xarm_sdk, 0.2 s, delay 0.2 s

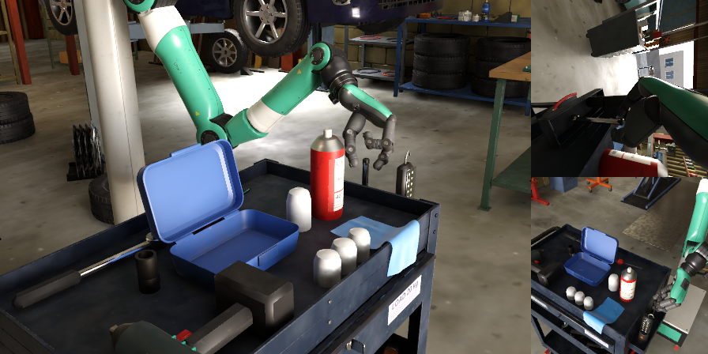R 709 41 1065, 23 -61 -75, 94 35 0, 16, tips 22 31 153, 23 83 155, 9 54 92. Camera 1258 -939 1476, -60 70 -37, 77 64 -3
arm.set_servo_cartesian([708.8, 41.3, 1064.8, 180.0, 41.0, 110.6])
arm.set_gripper_position(117)
arm.move_thumb(21.6, 31.5, 152.7)
arm.move_index(23.1, 82.5, 154.5)
arm.move_middle(8.7, 54.1, 92.3)

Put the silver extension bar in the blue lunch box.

arm.set_servo_cartesian([708.9, 41.3, 1052.6, 179.8, 41.0, 110.6])
arm.set_gripper_position(52)
arm.move_thumb(21.7, 39.7, 151.9)
arm.move_index(24.4, 72.8, 152.8)
arm.move_middle(8.7, 54.0, 90.4)
